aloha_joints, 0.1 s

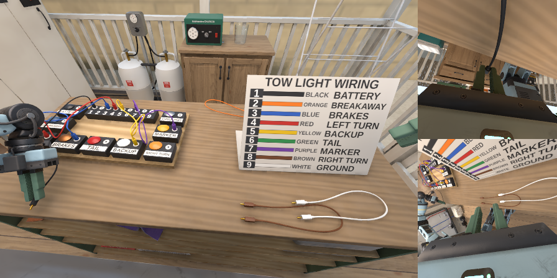R joints 126 81 -83 108 -54 84 -148, 424 -342 1120, 10 58 -81, 3 -82 -58, 26. L joints 125 72 -123 87 -65 108 -154, 329 489 917, -68 -17 -72, 24 -97 1, 12. Torso joints 435. Base. Head 5 47. Camera 178 7 1345, 68 6 -73, 8 -100 0
[2.180, 1.250, -2.153, 1.515, -1.138, 1.880, -2.689, 0.11, 2.198, 1.414, -1.447, 1.893, -0.949, 1.470, -2.589, 0.23, 0.435, 0.000, 0.000, 0.000, 0.083, 0.822]

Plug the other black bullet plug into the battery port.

[2.320, 1.265, -2.142, 1.532, -1.141, 1.974, -2.645, 0.00, 2.200, 1.414, -1.446, 1.891, -0.948, 1.473, -2.588, 0.23, 0.434, 0.000, 0.000, 0.000, 0.083, 0.822]
